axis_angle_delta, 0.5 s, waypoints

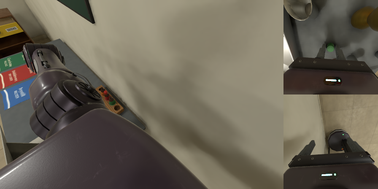R 154 -466 252, 0 0 -100, -100 0 0, 110. L -33 489 16, 0 1 -100, 2 -100 -1, 32. Base. Head 48 54. Camera 100 55 804, 40 44 -81, 74 -67 0

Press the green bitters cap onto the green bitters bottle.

right position: 0.0 0.0 0.0; rotation: -0.58 0.81 -0.08 0.1
left position: 0.0 0.0 0.6; gripper: 0.0
